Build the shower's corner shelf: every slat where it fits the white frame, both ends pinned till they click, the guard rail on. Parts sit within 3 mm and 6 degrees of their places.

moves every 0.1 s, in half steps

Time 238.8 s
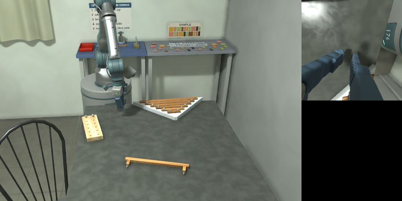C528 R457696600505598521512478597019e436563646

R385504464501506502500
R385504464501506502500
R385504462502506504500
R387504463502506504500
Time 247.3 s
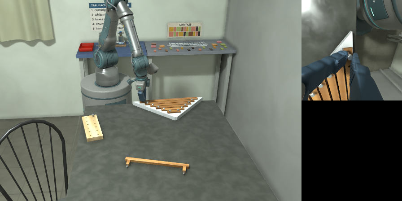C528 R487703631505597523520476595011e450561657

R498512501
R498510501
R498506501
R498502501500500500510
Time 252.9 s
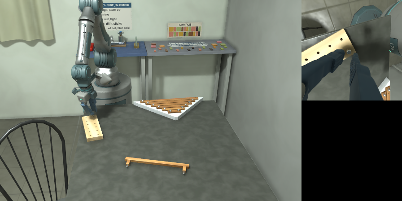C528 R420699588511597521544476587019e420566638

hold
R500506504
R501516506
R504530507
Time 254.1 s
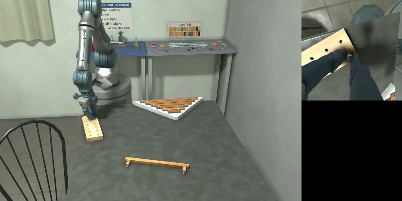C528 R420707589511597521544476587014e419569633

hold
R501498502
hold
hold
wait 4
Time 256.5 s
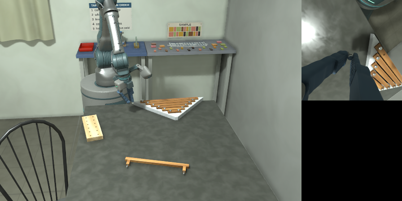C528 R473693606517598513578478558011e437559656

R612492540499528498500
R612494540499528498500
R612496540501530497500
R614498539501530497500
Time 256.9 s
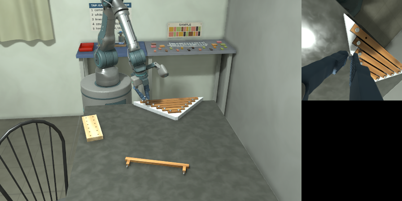C528 R495692614519598509589479541011e444559660

R614500539499528498500
R612502540499528498500
R612506540499528498500
R612504540499530498500
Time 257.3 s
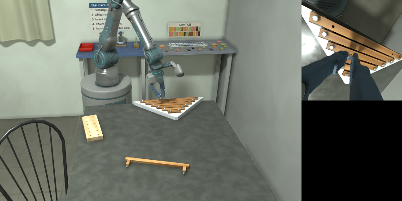C528 R518693622521598505595479523011e453561661

R614504539499528498500
R612504540499528498500
R611506538501528497500
R611506538501530497500
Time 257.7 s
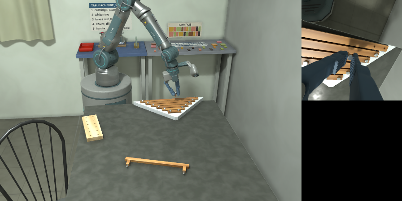C528 R540695630521598501598479504011e465565663

R611504538500528500500
R609504539500528500500
R600502535499526498500
R584502529499522498500
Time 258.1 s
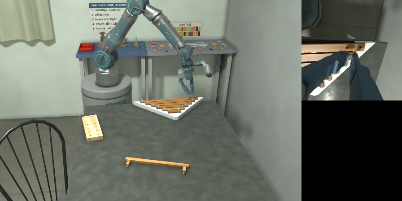C528 R561696637520598497597480486011e479571665

R560500521499516498500
R537500515501510497500
R517498507
hold
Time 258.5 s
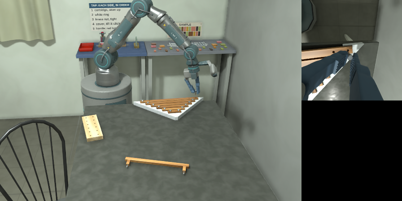C528 R569696640521598496596479480011e484575666

R498498501500500500500
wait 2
R497498499
R499504498499500498500
R500508500500500496500
R500510500
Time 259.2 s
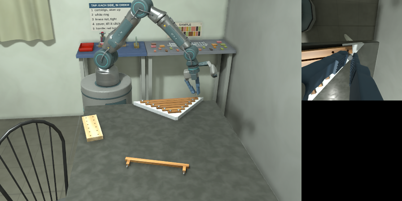C528 R569697639522598496595478480011e485575666

R500508500500500496500
R498508501
R498508501
R498508501499500498500
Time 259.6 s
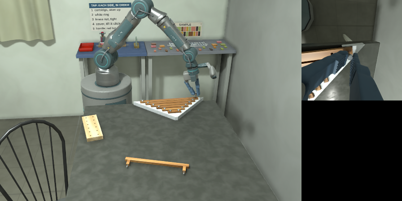C528 R569700639523597496595476480011e485576666

R498510501
R498510501
R498508501
hold
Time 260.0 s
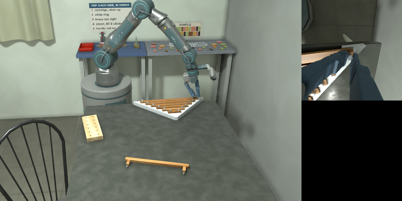C528 R569702639524597495595476480011e486577665

hold
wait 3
R495496498
hold
hold
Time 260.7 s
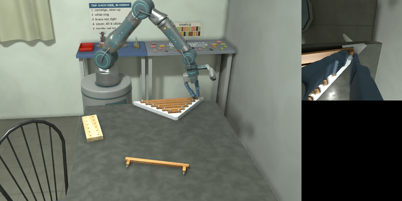C528 R569702639524597495595476480011e486576665

hold
R496504502
R496512502
R496514502
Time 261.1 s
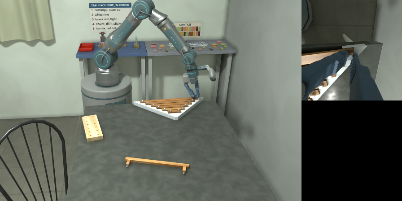C528 R569704639524597495595475480011e487577665

R496514500
hold
R496502500500500500510
R496502500500500500508
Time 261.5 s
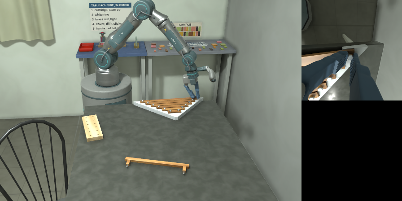C528 R569705639525597495595475480011e487577665

hold
hold
hold
hold
R496486500499500503500
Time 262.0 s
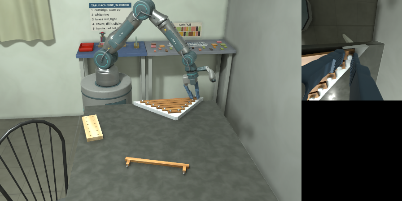C528 R569705639524597495595475480019e487577665

R496472500500500504500
R496462502500500504500
R495466503500500504500
R492476502500500504500
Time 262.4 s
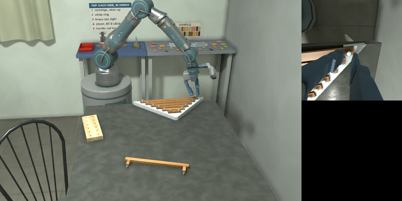C528 R568699639521598495596479479019e485576666

R487484502500500504500
R486494503502500504500
R486502503502500504500
R490510503
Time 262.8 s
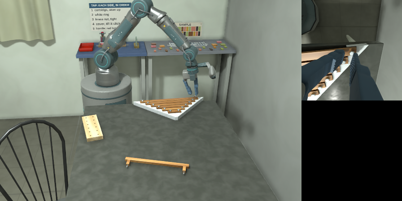C528 R566699640518598496596482479019e484575666

R496516500
R498516501
R500516500
R498514501
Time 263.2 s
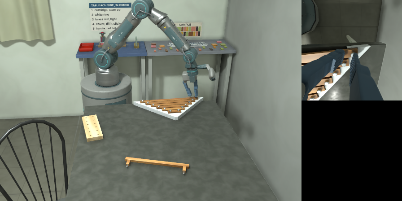C528 R566701640518598496596481479019e486576665

R498518501
R496522502
R494518501
R492514502
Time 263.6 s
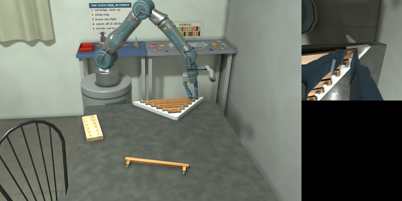C528 R567703640519598496596480479019e487577665

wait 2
R492506502
R490496498
R486484485499504503500
R481472467498510501500
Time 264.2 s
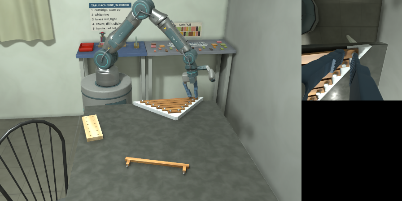C528 R565702639518598496596482479019e486576665

R475468441499518498500
R467476420499524498500
R459484400499530498500
R458490394498534496500
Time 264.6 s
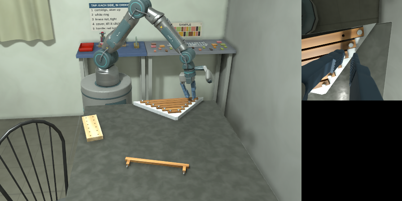C528 R560698624518598493591480464019e481574660

R456492390498534496500
R456494390496534497500
R455494388496534497500
R455494388496534496500
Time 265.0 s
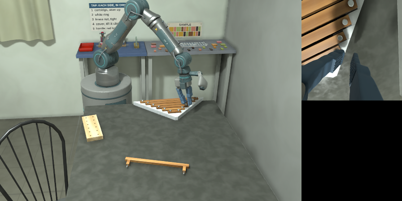C528 R551697602518598488580478444019e477575651

R455492388496534496500
R456492390495534498500
R456494390495532498500
R455496388495532498500
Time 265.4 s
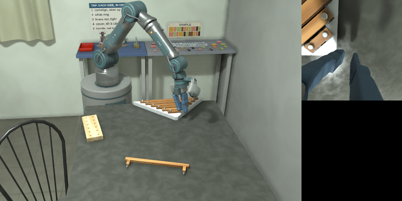C528 R542696579517597482564475427019e474577642

R453496389496534497500
R454498391495534498500
R456500390495534498500
R456504390495534498500
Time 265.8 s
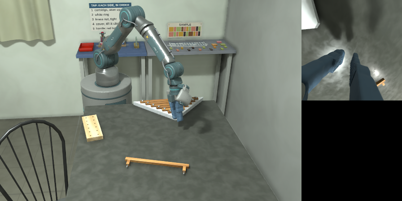C528 R533696557514596476545473415019e472582633

R453504389495534498500
R454504391496532500500
R454504391496532500500
R456506390493534499500
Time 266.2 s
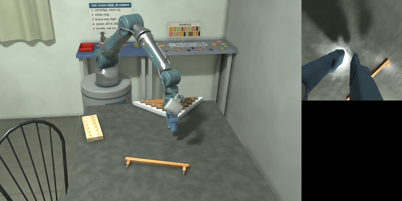C528 R524697535508596472524471407019e471591622

R454504391493534499500
R454504391494534501500
R454504391494534501500
R455506393494532501500
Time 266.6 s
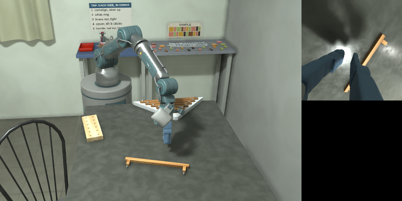C528 R515699512501595468502468405019e469604610

R460504403496530500500
R465502417496526500500
R477502440496518500500
R484500463496512500500
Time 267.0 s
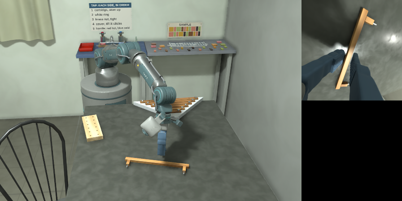C528 R508700496496594467486467407019e469621601

R493498486
hold
hold
hold
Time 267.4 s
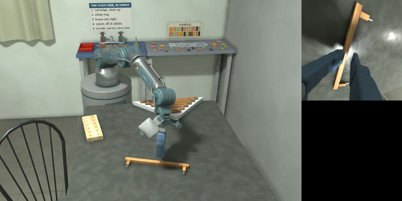C528 R507700493495594466483465408019e468624599

hold
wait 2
R500496504
hold
R500498504
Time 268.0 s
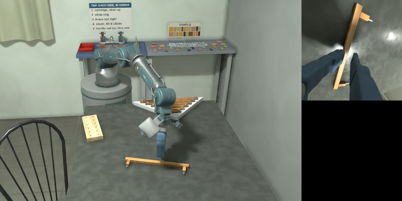C528 R507700493495594466483465408019e469624600

hold
hold
R499504503
R500512500
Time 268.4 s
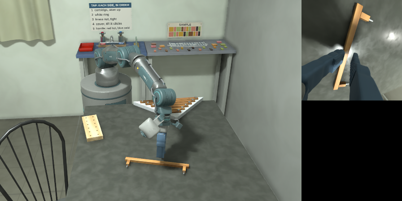C528 R507701493495594466483465408019e469624600

R503526496
R504534494
R503538496
R501532497
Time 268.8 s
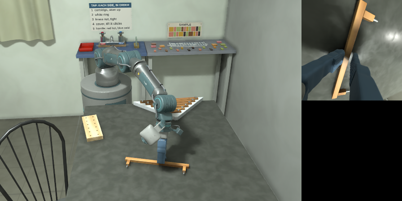C528 R508707492495594466483465408019e469630598

R498522501
R499512503
hold
hold
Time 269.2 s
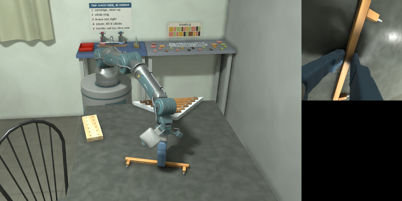C528 R508711491495594466483465408019e470632597

R497498504500500500481
hold
hold
hold
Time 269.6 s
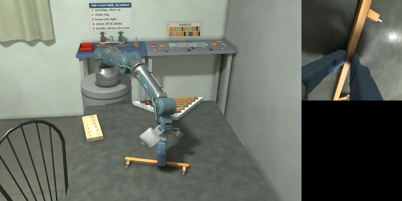C528 R508711491495594465483465408015e470632597

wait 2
R499490503
R499480503
R500458504
R499440507500498500500
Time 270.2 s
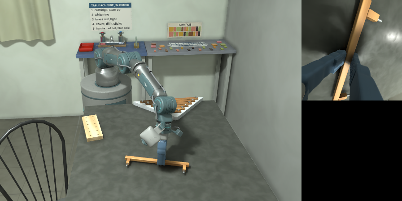C528 R508708491495594466483465408015e470631598

R501432520504488500500
R501440538509478500500
R505454558515464499500
R506468575520454499500
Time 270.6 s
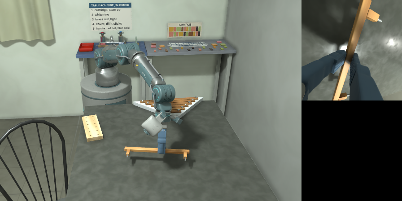C528 R509696498499595470496470405015e468618601

R507480586523446502500
R506486593525442505500
R508486597526438507500
R507486597527438509500
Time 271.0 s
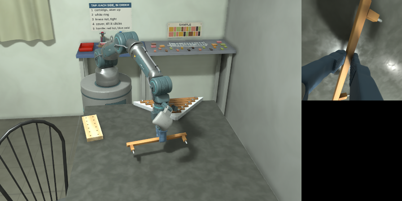C528 R511693515505599486535486407015e466607606

R506486596524440512500
R503488595523440515500
R503486595520440517500
R502486593519438520500
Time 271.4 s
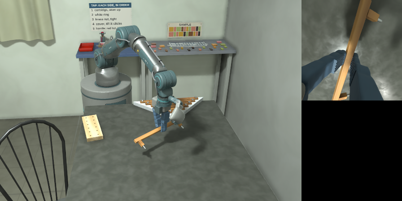C528 R512691533497600502570503429015e468601612

R501484591517438521500
R501486591516440523500
R501486591512440523500
R502486589508440525500
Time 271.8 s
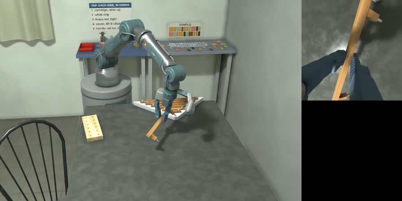C528 R512689551480598507591521465015e473594620

R501486587506440526500
R500490585505440527500
R500494585502440526500
R502496584497440526500
